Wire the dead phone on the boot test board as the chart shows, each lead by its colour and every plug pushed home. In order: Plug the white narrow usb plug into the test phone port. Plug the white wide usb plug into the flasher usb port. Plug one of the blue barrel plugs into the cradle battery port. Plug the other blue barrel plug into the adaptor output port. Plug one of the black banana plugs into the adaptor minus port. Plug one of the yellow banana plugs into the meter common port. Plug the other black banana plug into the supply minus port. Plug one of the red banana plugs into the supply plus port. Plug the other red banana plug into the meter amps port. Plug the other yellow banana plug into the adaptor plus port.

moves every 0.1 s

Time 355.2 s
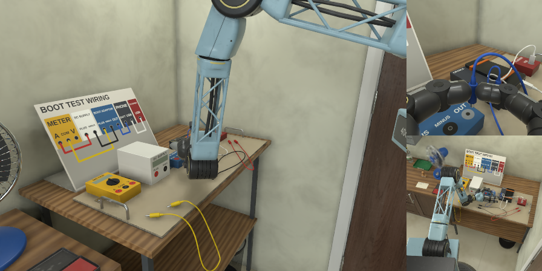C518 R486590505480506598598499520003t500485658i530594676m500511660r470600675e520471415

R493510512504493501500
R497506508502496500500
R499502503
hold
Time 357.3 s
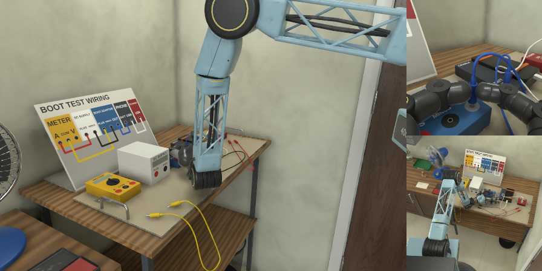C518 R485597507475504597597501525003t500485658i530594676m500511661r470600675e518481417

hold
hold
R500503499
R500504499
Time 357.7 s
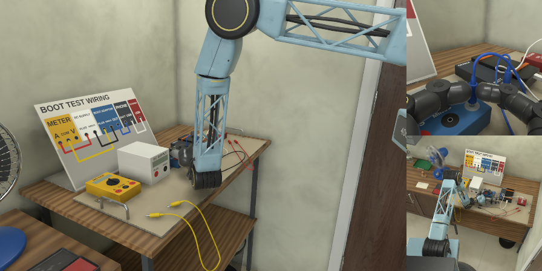C518 R485597507475504597597501525003t500485658i530594676m500511661r470600675e518481417

R499505499
R499506499
R500506499
R500507499
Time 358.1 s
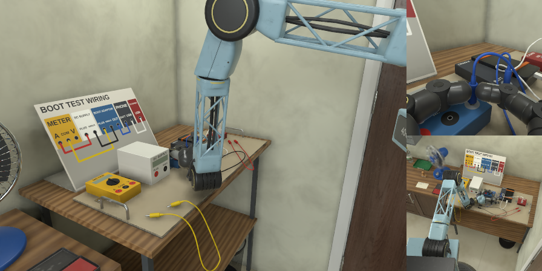C518 R485598507475503597597501525003t500485658i530594676m500511661r470600675e518482417

R499508499
R499508499
R500506499
R500507499
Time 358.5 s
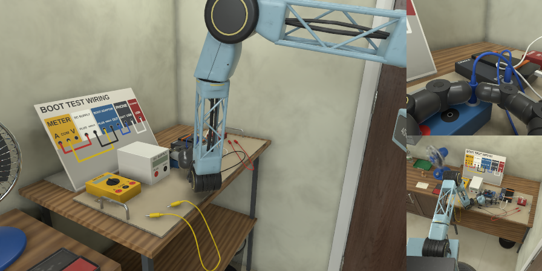C518 R485599507475503597597501525003t500485658i530594676m500511661r470600675e518484417

hold
hold
hold
R500504500t500513492i500503499m500478486r500502498
R500502500t500505496i500515493m500490493r500512493
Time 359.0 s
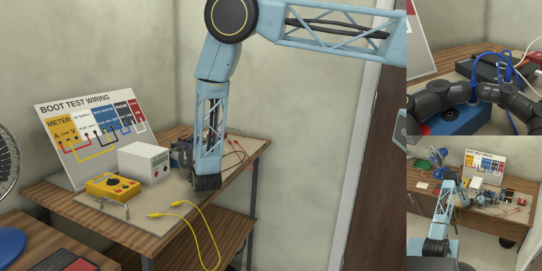C518 R485599507475504597597501525003t500485658i530596675m500511661r470600674e518484417

R500501500t500495500i500519490m500505498r500520487
Rt500491501i500521487m500510499r500520486
Rt500490501i500516489m500512500r500513489
R500498498t500493500i500512490m500508501r500506495
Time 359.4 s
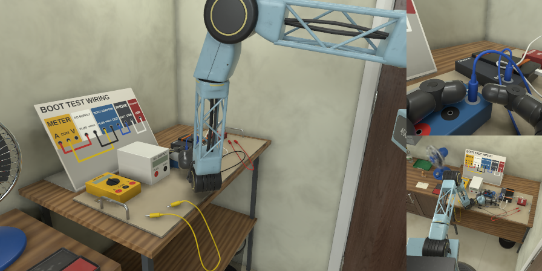C518 R485599507475504597597501525020t500477659i530621661m500521660r470620662e518484417

R503490490498502499500t500497499m500503501r500505496e502485497
R506482481495503498500t500500499i500504496
R510479479489506497500r500504496e509453488
R511481481483509496500
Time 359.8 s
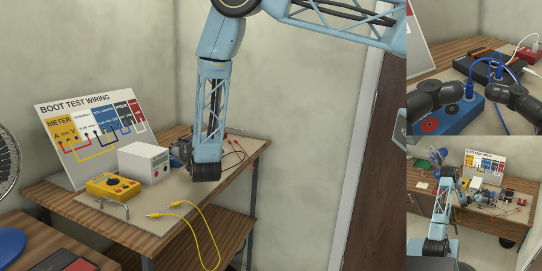C518 R488593499482516597598500519023t500476658i530621660m500522660r470622659e520471413

R510485484478512496500r500503497
R511489487475513497500r500504496
R511492489474513497500i500505496
R510495489474513498500e533459521
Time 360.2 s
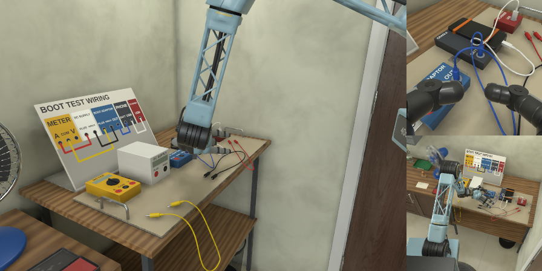C518 R493589493500549587600500501022t500476658i530623658m500522660r470621660e531448416

R510497489474513500500r500503497e535465526
R510498491473513501500i500501499e536471529
R510498491473512502500e537476533
R510498490474512503500r500503497e538482538
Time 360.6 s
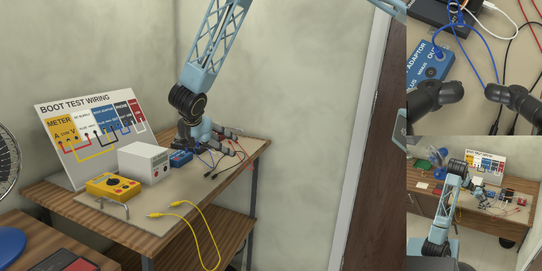C518 R497589487512578562598499482022t500476658i530625656m500522660r470621661e545436427

R511499491475512504500
R511501492475512505500
R511504491476512506500r500503497
R510508492477511507500
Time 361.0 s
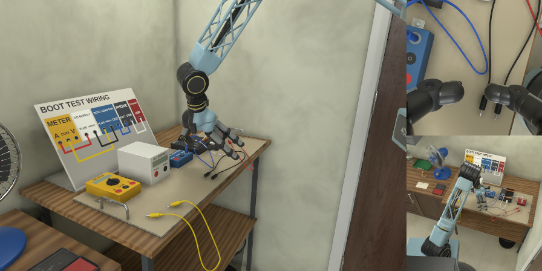C518 R501590482513595530594498466022t500476658i530625656m500522660r470619662e561433443

R510513492478510507500r500503497
R510517493480510507500r500503497
R509521493483509507500r500506494
R508523494485508507500
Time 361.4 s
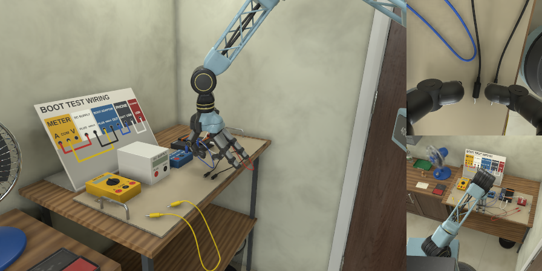C518 R504596479506600505589497455022t500476658i530625656m500522660r470618663e574438460

R506523496488506506500
R504521498492504505500
R502515498495502503500
hold
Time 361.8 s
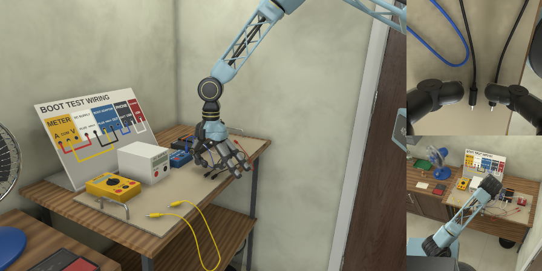C518 R506604477499600493586497449022t500476658i530625656m500522660r470619662e580446469

hold
hold
R501501500500501500500
R503503502500502500500
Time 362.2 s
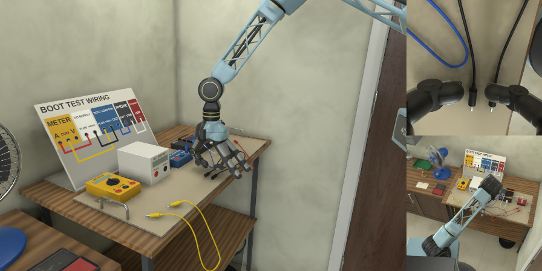C518 R506605477499600492586497449022t500476658i530625656m500522660r470619662e581447470

R504506503500503500500
R503508502
R500509500
R499506499
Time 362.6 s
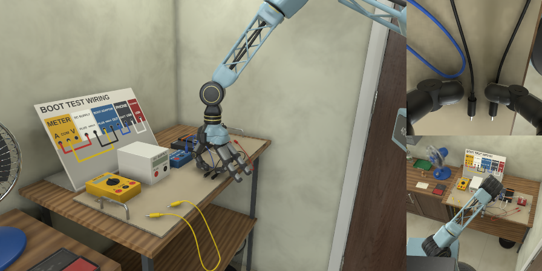C518 R507608478499600492584497447022t500476658i530625656m500522660r470619662e580449470

R499503497
R497501494
R494501491
R493500490m500499500
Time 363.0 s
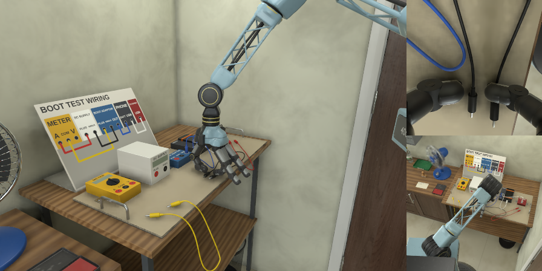C518 R505609475499600492585497447022t500476658i530625656m500522660r470619662e578449470

R494500490
R496500493
R497500496
hold
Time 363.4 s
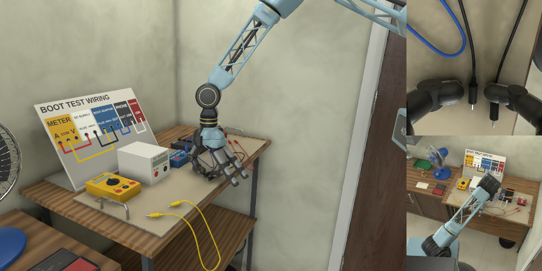C518 R504609472499600492584497447022t500476658i530625656m500521660r470619662e576449468

hold
hold
hold
R500501500t500502500m500497500
R500502500t500505500m500495500
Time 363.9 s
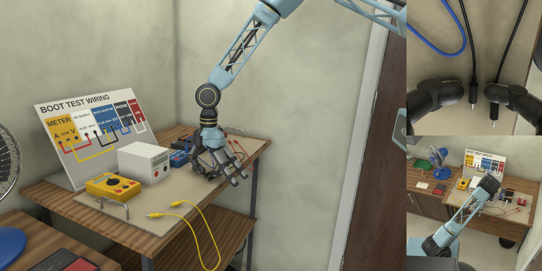C518 R504609472499600492585497447021t500476658i530625656m500521660r470619662e576449468

Rm500495500
Rt500504500m500495500
Rt500503500m500495500
Rt500503500m500495500
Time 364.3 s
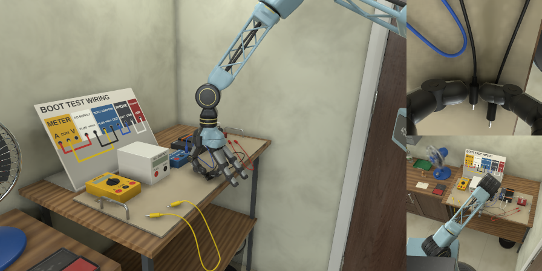C518 R503609473499600492585497447011t500480658i530625656m500515660r470619662e576449468

R501498499t500504500m500495500
R501495499t500504500m500495500
R500491500t500502499i500499501m500496498
R500489500t500507496i500495504m500487492r500503498
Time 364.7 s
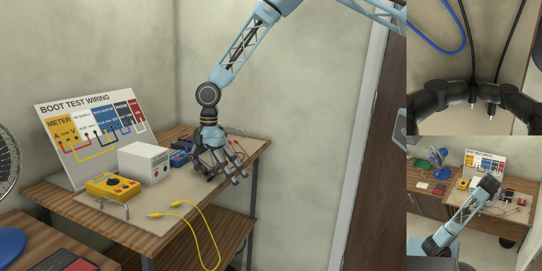C518 R504607472499600492585497447006t500483658i530625657m500512661r470619662e577447468

R500487500t500513492i500493506m500479486r500499501
R500486500t500514491i500493506m500478485r500495504
R500490500t500512493i500492506m500481488r500492506
Rt500512493i500492506m500480487r500493505
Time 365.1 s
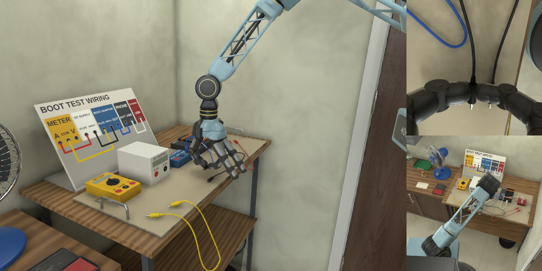C518 R504602472499600492585497447003t500484657i530618662m500510659r470617664e579444467

Rt500513493i500492506m500479487r500495504
Ri500492505m500478486r500494504
R501499500501500500500t500514492i500492505r500494504
R502493503505496497500i500493504m500478485r500496503
